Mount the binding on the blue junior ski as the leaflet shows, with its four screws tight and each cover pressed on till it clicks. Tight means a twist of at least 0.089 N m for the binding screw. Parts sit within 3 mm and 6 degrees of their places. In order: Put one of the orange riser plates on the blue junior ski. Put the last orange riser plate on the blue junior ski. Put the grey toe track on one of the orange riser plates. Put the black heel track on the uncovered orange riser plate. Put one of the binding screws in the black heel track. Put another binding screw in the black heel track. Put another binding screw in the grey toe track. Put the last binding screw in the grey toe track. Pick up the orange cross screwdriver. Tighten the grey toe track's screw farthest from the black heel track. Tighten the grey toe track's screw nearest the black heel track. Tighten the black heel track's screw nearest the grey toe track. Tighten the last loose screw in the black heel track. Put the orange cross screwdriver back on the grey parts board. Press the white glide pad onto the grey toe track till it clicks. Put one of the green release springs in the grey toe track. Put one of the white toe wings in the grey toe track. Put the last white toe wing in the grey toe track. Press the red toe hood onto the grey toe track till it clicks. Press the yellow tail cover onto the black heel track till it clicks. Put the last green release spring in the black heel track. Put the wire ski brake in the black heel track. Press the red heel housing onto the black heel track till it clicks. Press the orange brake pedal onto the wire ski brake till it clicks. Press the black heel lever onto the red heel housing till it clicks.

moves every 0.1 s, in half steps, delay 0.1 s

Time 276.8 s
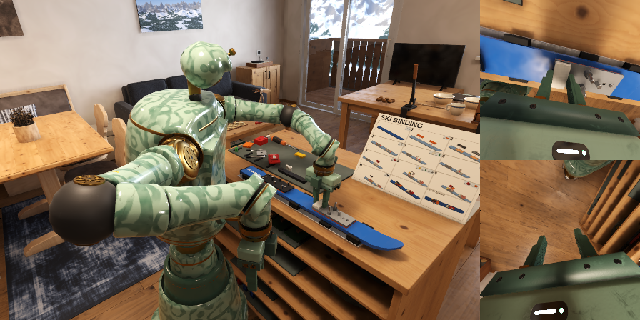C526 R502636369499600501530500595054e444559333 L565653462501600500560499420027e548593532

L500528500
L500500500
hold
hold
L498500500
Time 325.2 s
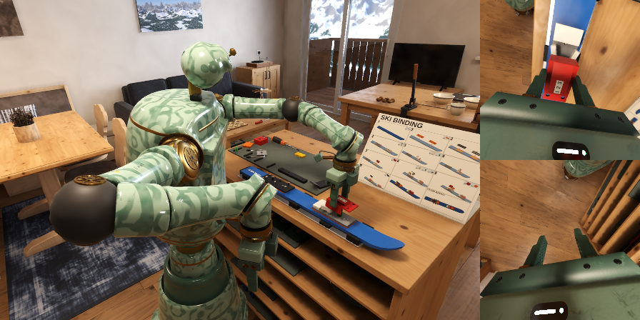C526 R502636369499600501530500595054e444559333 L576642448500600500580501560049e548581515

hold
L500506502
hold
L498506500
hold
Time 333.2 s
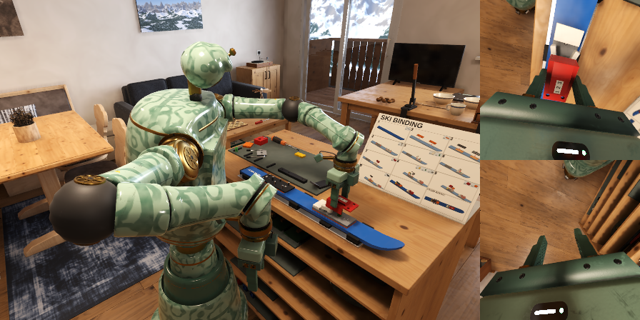C526 R502636369499600501530500595054e444559333 L576642448499600500578500562049e548581515

L501506496
L499504494498500500500
hold
L498506498
L496506497
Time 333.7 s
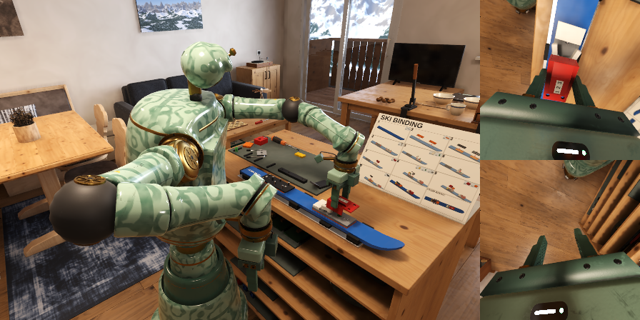C526 R502636369499600501530500595054e444559333 L576642448499600500578500562049e548581514

L495506497
hold
L493506494
L491504494
L491504496
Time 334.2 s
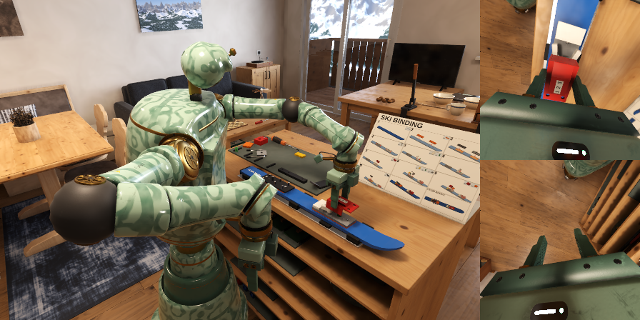C526 R502636369499600501530500595054e444559333 L576642447500600501578500562049e548581514

L489506496
L486506497
L484506497
L486506497499500504500
L491506496499502504500
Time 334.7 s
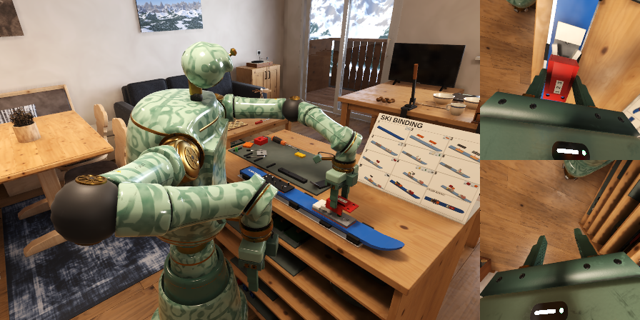C526 R502636369498600501530500595054e444559333 L576642447501600500579499562049e548581514

L495506497499506504500
L498504498499508504500
L500504498
L502506500498504502500
hold
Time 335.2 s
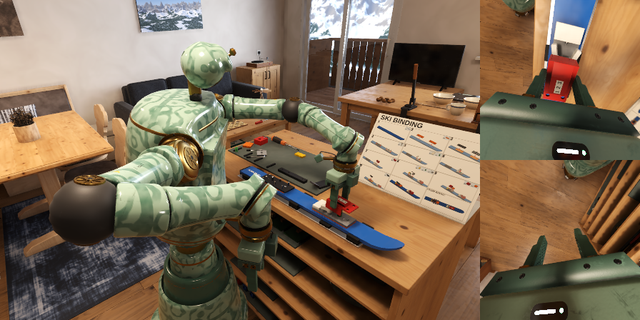C526 R502636369499600501530500595054e444559333 L576642447499600501581500558049e548581514

L504506503
hold
L502506500
L500504502
L497506504
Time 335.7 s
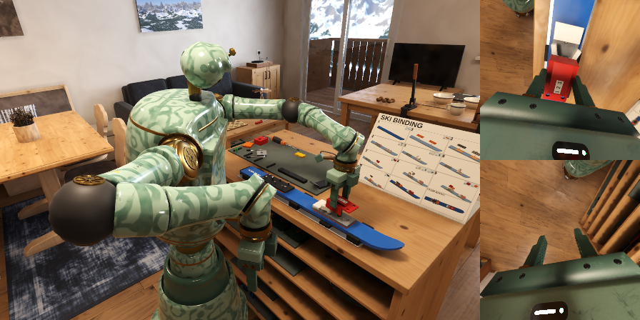C526 R502636369499600501530500595054e444559333 L576642447499600500582501557049e548582514

hold
L499506506
L496504507
hold
L497506504
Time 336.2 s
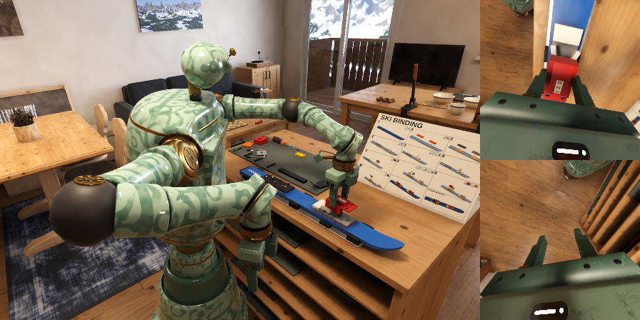C526 R502636369499600501530500595054e444559333 L575642448500600499582501557049e548582515

L499506504
L501506504
L501506506
hold
L503506505
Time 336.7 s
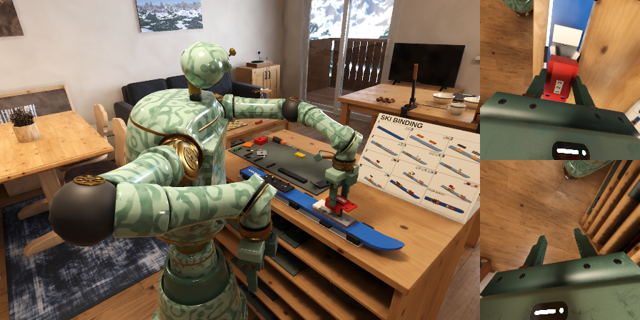C526 R502636369499600501530500595054e444559333 L575642449499600499582501557049e548582516

L505506505
hold
L507506506
L509506506
hold
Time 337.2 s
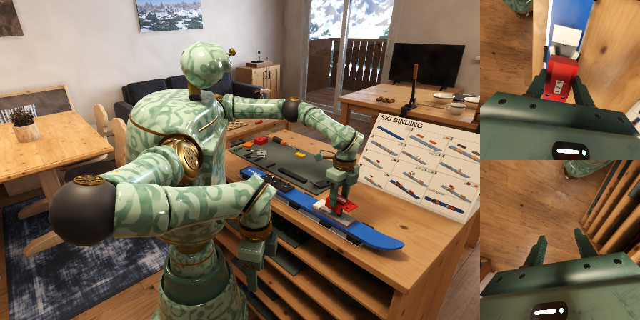C526 R502636369499600501530500595054e444559333 L576642449498600499582502557049e548582516

L511506504
hold
L514506503
L514506501501500496500
L510506502501498496500
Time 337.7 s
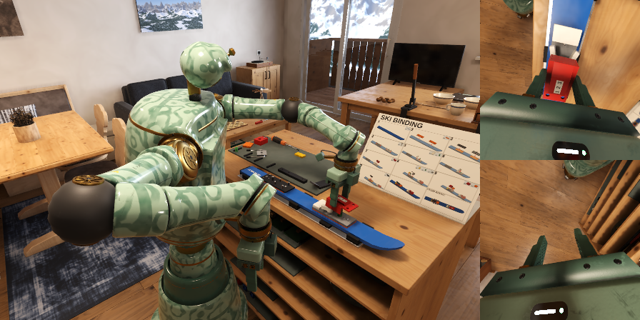C526 R502636369499600501530500595054e444559333 L576642449497600499582503558049e548582515

L503506505501498496500
L501504504501498496500
L503506505500496498500
L505506503
L504506503500498498500
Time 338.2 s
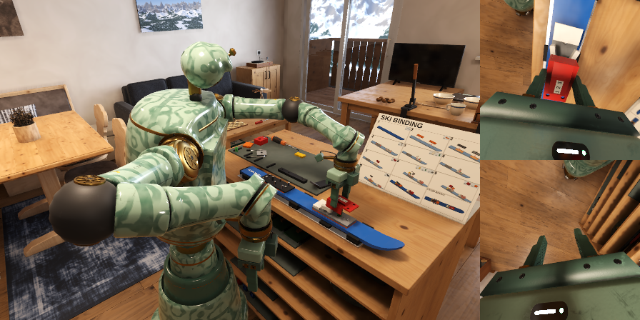C526 R502636369499600501530500595054e444559333 L576642448499600499580501560049e548582515

L504506501500498498500
L502506500
hold
hold
L500504500
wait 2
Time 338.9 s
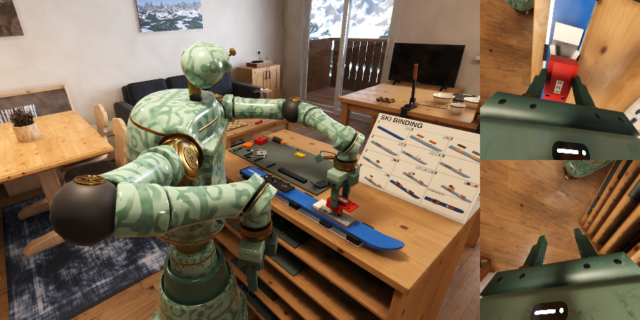C526 R502636369499600501530500595054e444559333 L576642448499600500580501560049e548581515

L500506500
L502506498
L501506496
L501506494
L499504494
L496504497
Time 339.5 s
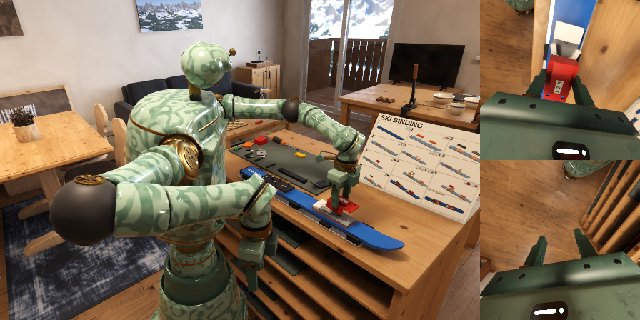C526 R502636369499600501530500595054e444559333 L576642448499600500580500560049e548582514

L494506499
hold
L496504501
L495506503500502502500
L495506503500504502500
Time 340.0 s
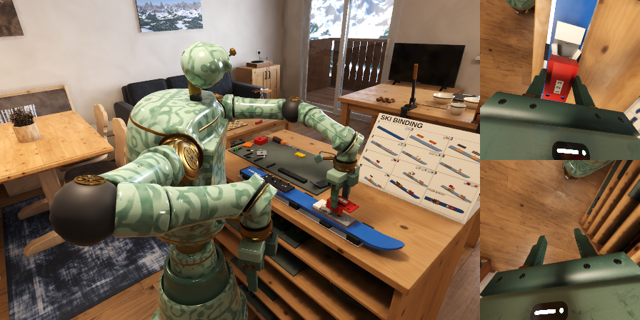C526 R502636369499600501530500595054e444559333 L576642447500600500580500560049e548581514

L496506501500500502500
L497506504500494502500
L497504504500492502500
L496506501500498500500
L498506502500506500500
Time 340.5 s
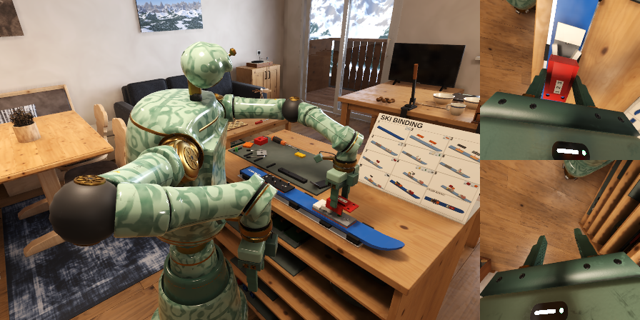C526 R502636369499600501530500595054e444559333 L576642448500600500579500562049e548581515

L498506502500508502500
L500506502500502502500
L500506500500494500500
L500504500500492500500
hold
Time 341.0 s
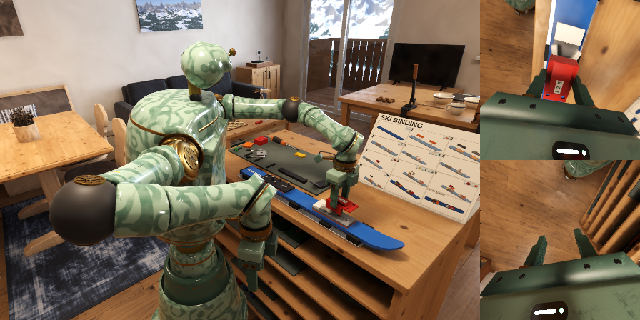C526 R502636369499600501530500595054e444559333 L576642448500600500579500561049e548581514

L500506500500504500500
L500506500500508500500
hold
L500506498498496500500
L500506500498492500500
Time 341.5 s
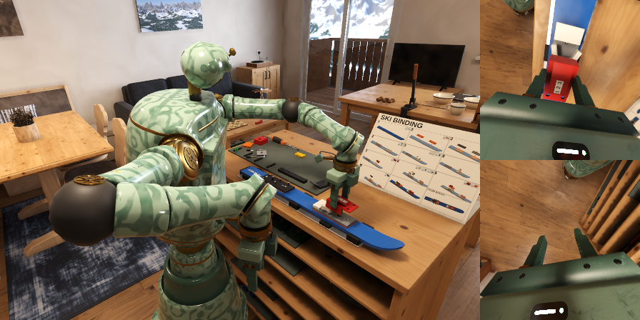C526 R502636369499600501530500595054e444559333 L576642448500600500580500559049e548582514

hold
hold
L500494500500502502500
L500484498500504502500
L508482491
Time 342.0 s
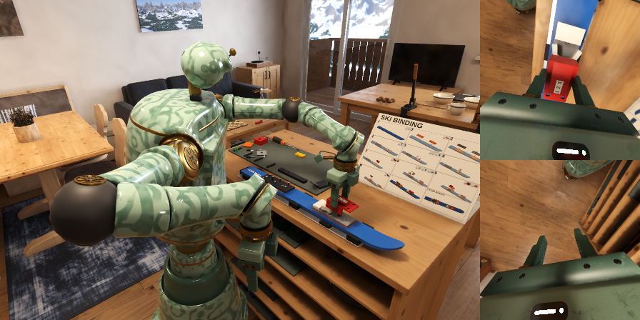C526 R502636369498600501530500595054e444559333 L576641448499600500579501561049e548581514

L513488484500502498500
L511494488
hold
hold
hold
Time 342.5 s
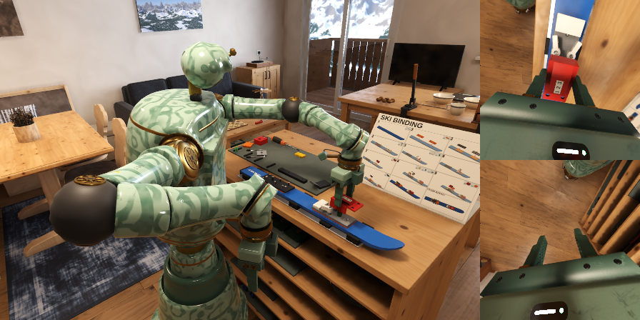C526 R502636369499600501530500595054e444559333 L578639445500600500580500560049e547580511

L493500507
L487502514
L486504518
L489504516
L494502509
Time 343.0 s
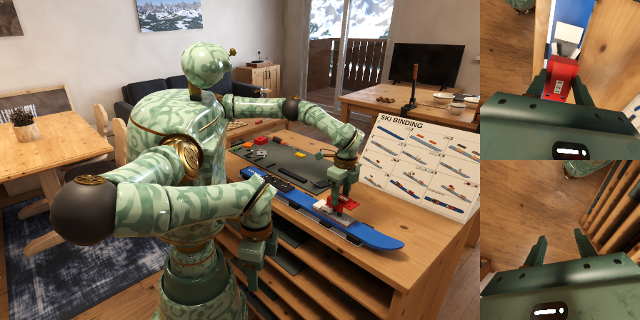C526 R502636369499600501530500595054e444559333 L576640448500600500580500560049e548580514

hold
hold
L498502502
L500506502
L500508500
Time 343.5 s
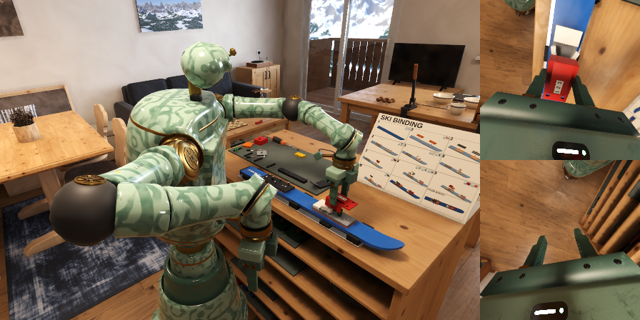C526 R502636369499600501530500595054e444559333 L575641449500600500580500560049e548580516

L498510500
L498510500
L500510500
L500514500
L500518500
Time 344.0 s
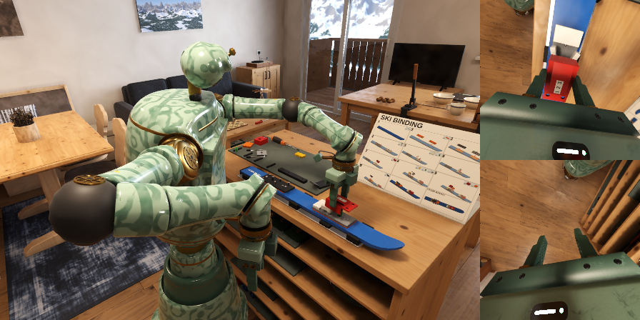C526 R502636369499600501530500595054e444559333 L575642449500600500580500560049e548582515

L500524502
L500528502500500500500
L502500500
hold
L500500502
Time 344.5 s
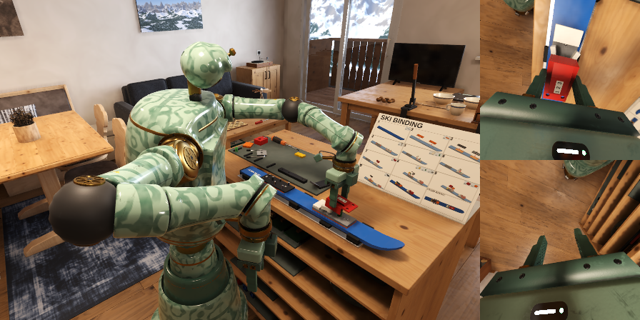C526 R502636369498600501530500595054e444559333 L576642448500600500580500560049e548582515

hold
hold
hold
hold
L498502500
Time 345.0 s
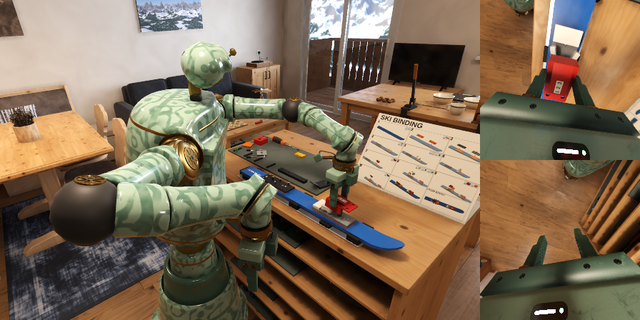C526 R502636369499600501530500595054e444559333 L576642449499600500580501560049e548582516

L498504500
hold
L500506502
hold
L498506500
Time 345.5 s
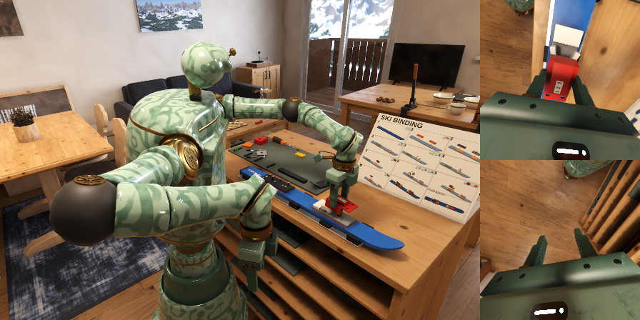C526 R502636369499600501530500595054e444559333 L576642449500600500580500560049e548582515

hold
hold
L498504502
L497506504
hold
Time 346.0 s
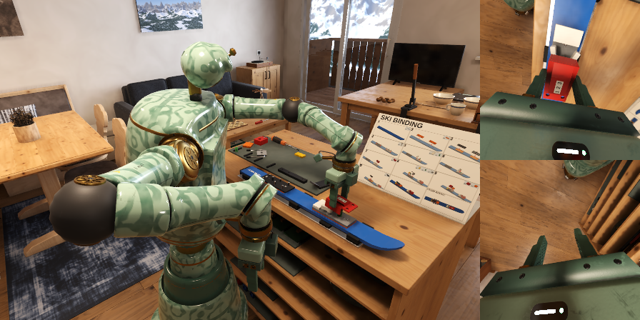C526 R502636369499600501530500595054e444559333 L576642449500600500580500560049e548582515

hold
L502504502
L502506502
hold
L500506500
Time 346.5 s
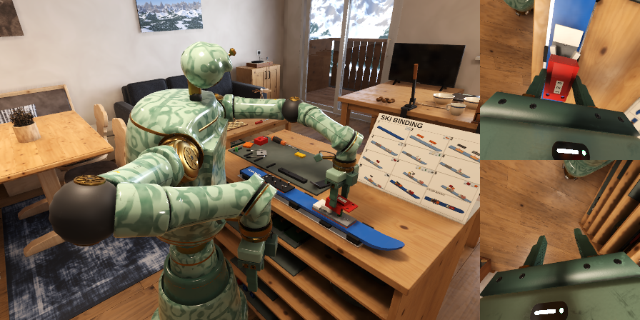C526 R502636369499600501530500595054e444559333 L576642449499600500580501560049e548582516

L502506498
L500506498
L498504498
L496504499
L494506499
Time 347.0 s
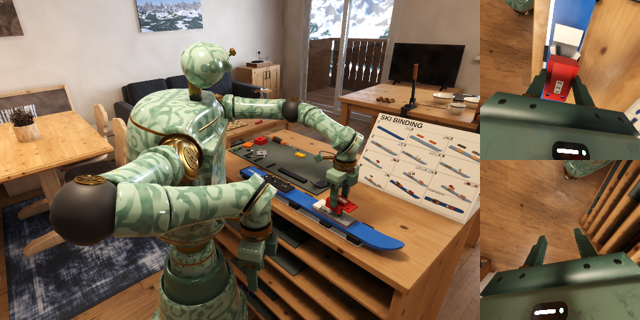C526 R502636369499600501530500595054e444559333 L576642448499600500580500560049e548582515

hold
L494506499
L494504501
L495504503
L497506505
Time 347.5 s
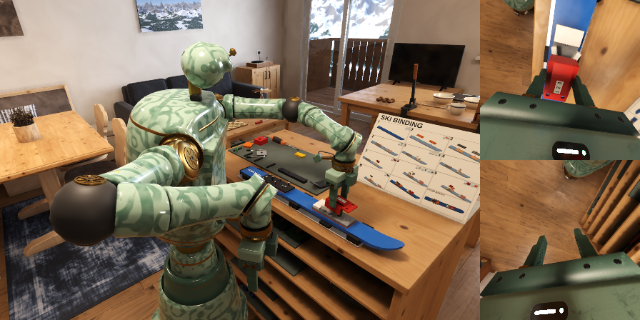C526 R502636369499600501530500595054e444559333 L575642448500600500580500560049e548582515

hold
L497506505
L501506506
L503506507
L505506507
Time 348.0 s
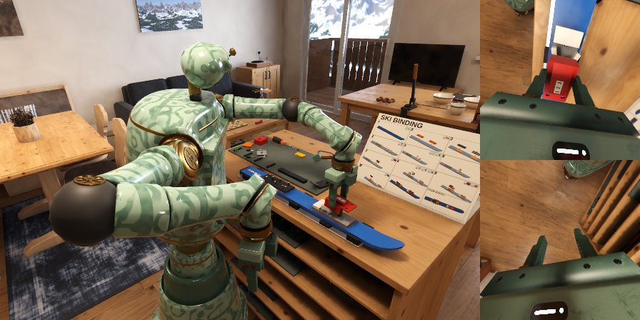C526 R502636369499600501530500595054e444559333 L575642449500600500580500560049e548582516

L505506505
L505506503
L507506504
L508506502
L508506500
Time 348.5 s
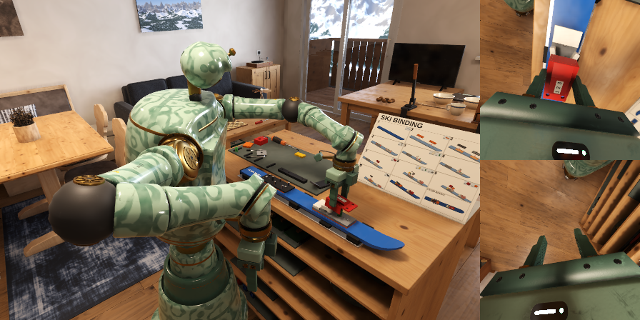C526 R502636369499600501530500595054e444559333 L576642449499600500580501560049e548582516

hold
L508506500
hold
L506504499
L504506501
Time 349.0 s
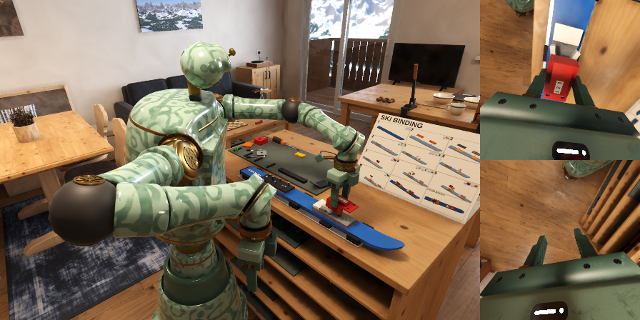C526 R502636369499600501530500595054e444559333 L576642448499600500580501560049e548582515

L502506502
L501506504500498498500
hold
hold
L500504502
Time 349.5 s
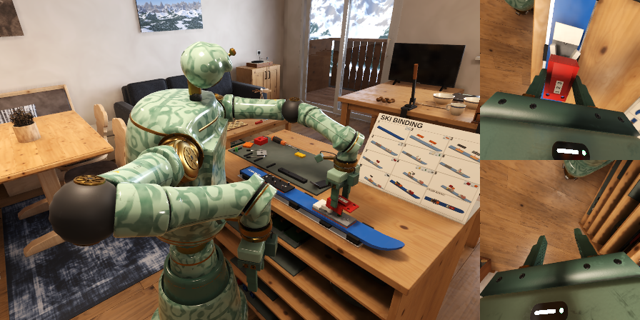C526 R502636369499600501530500595054e444559333 L576642448499600500580501560049e548582515

L498506500
hold
L496506501
L494506499
L492506498
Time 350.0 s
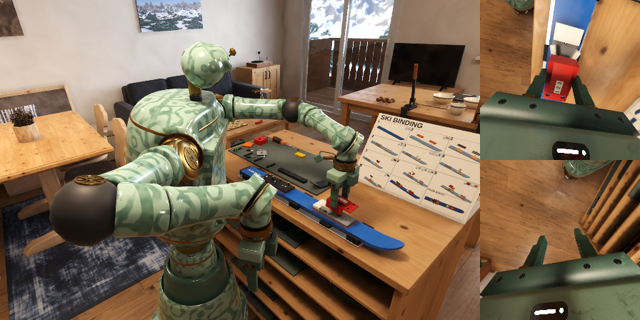C526 R502636369499600501530500595054e444559333 L576642448500600500580500561049e548582515

L492504498
L492504498
L494506501
L493506503
hold
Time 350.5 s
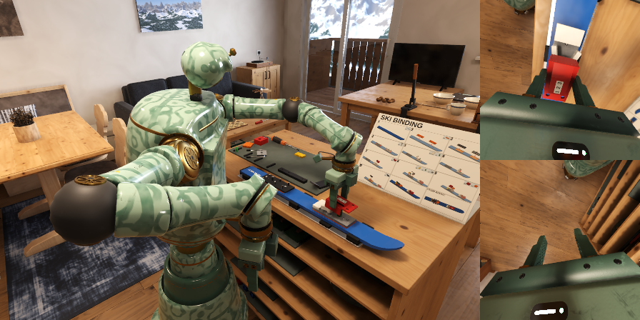C526 R502636369499600501530500595054e444559333 L575642448501600500580499560049e548581515

L491506502
L491506504
L493506505
L493506505
L495506505
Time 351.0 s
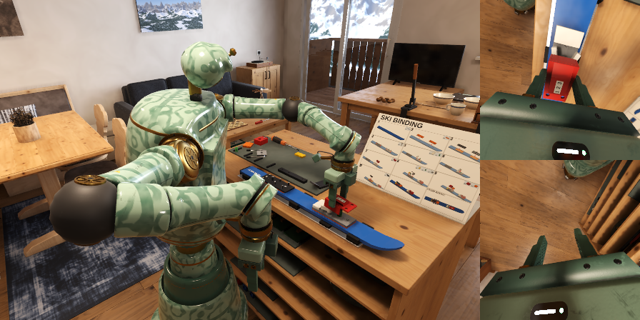C526 R502636369499600501530500595054e444559333 L575642449501600500580499560049e548581516

L497506504
L499506504
L501506506
L503506507
L505506507
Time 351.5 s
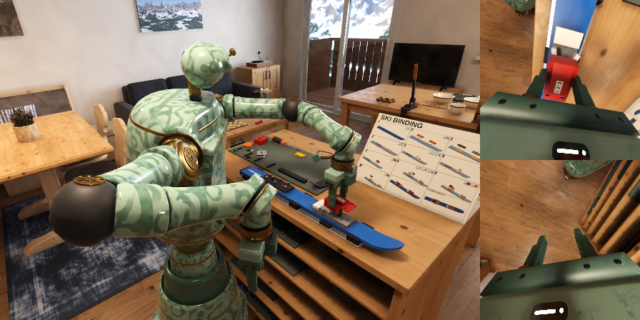C526 R502636369499600501530500595054e444559333 L575642449500600500580500560049e548581517

L505506505
L507506506
hold
L507506504
L509506504
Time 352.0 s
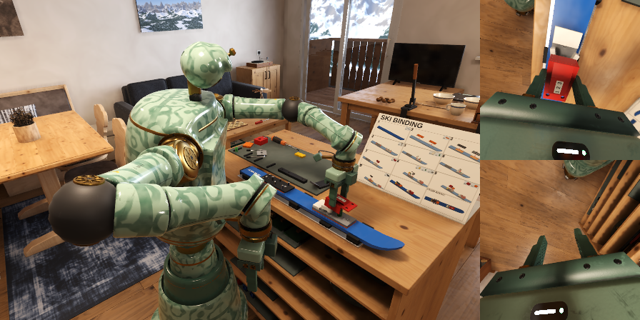C526 R502636369499600501530500595054e444559333 L575642449499600500580501561049e548582516

hold
L510506502
L514506503
L514506501
hold
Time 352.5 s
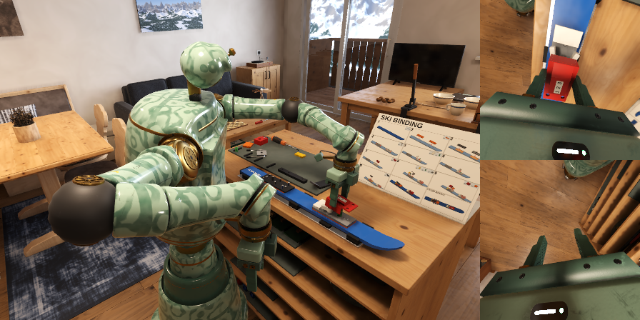C526 R502636369499600501530500595054e444559333 L576642449498600500580502561049e548582515

L507506504501498496500
hold
L505506505500498498500
L503506505500498498500
L504506503500498498500
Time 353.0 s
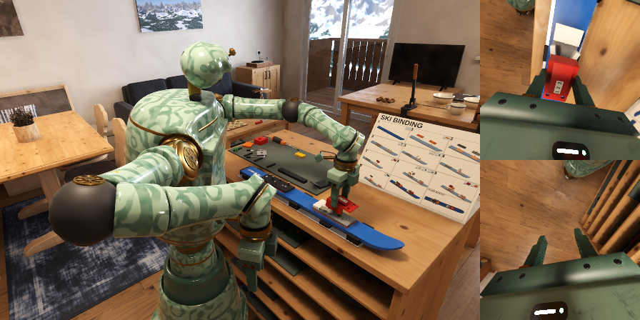C526 R502636369499600501530500595054e444559333 L576642449498600500579501562049e548582515

L502506502500498498500
L502506502500498498500
L500504502
L500506502
hold
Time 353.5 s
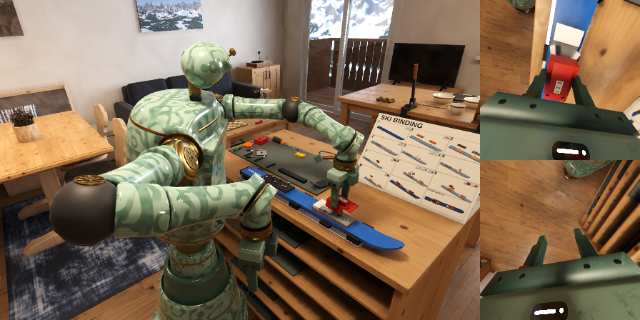C526 R502636369499600501530500595054e444559333 L576642449499600500578501563049e548582515

L498506500
L500506500
hold
L500504498
L501506496
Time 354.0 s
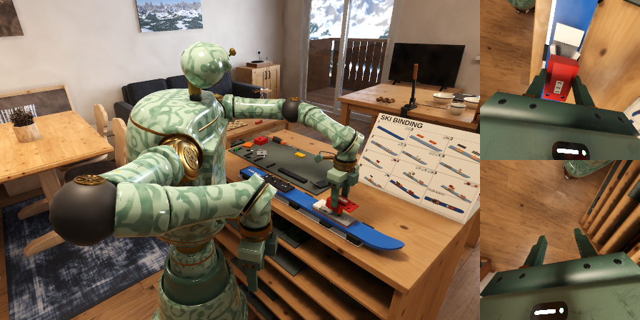C526 R502636369499600501530500595054e444559333 L576642449499600500578501563049e548582515

L499506496
hold
L497504495
hold
L496506497
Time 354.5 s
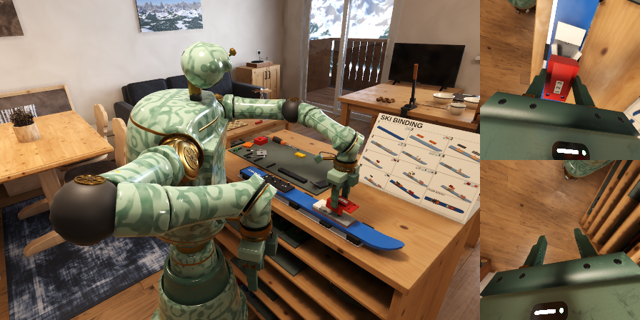C526 R502636369499600501530500595054e444559333 L576642448500600500578500563049e548582514

hold
L495504497
L494506499
L492506498
L490506498
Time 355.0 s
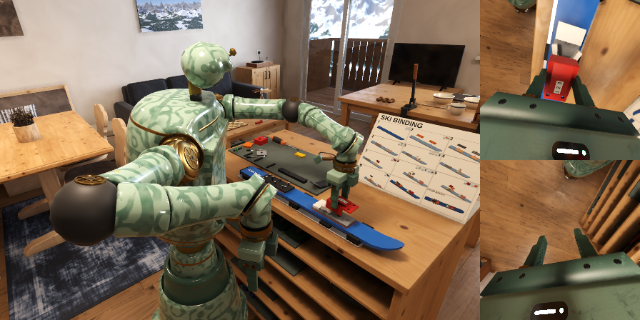C526 R502636369499600501530500595054e444559333 L576642448500600500578500563049e548582514

hold
L488504500
L486506499
L486506499
L488506498499502504500
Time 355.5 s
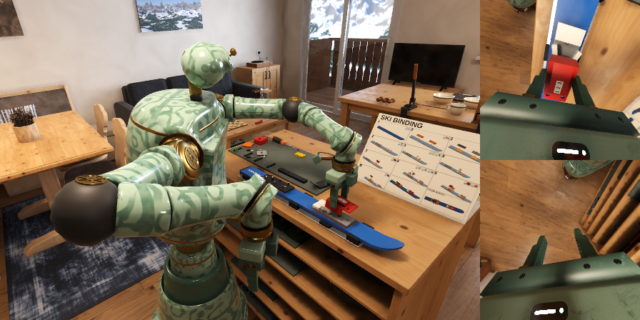C526 R502636369498600501530500595054e444559333 L575642448501600500578499563049e548581515

L492506498499504504500
L496506499499504504500
L500506498499506504500
L502504498
L502504500
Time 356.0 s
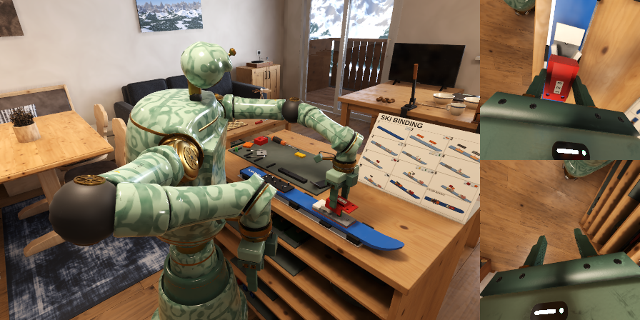C526 R502636369499600501530500595054e444559333 L575642448499600500580500559049e548582514

L502506500498502500500
L502506502
hold
L500506502
hold
L497506505
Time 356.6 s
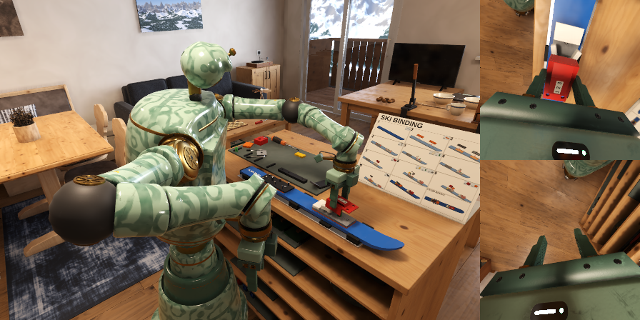C526 R502636369499600501530500595054e444559333 L576642448499600500581501559049e548582514

hold
L499506506
hold
L500506508
hold
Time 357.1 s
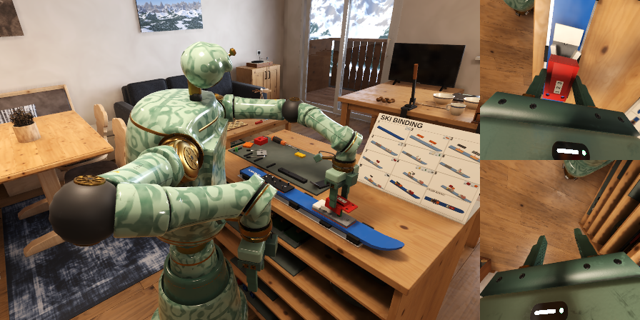C526 R502636369499600501530500595054e444559333 L575642448500600499581501559049e548582516

L499506506
L501506506
hold
L503506507
L505506507
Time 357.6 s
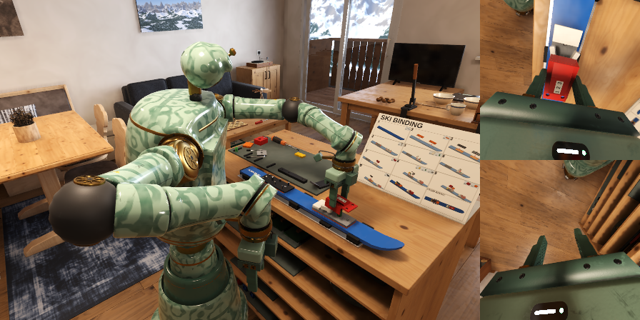C526 R502636369499600501530500595054e444559333 L575642449499600499581501559049e548582516

L507506507
L507506507
L509506506
L511506506
L513508507
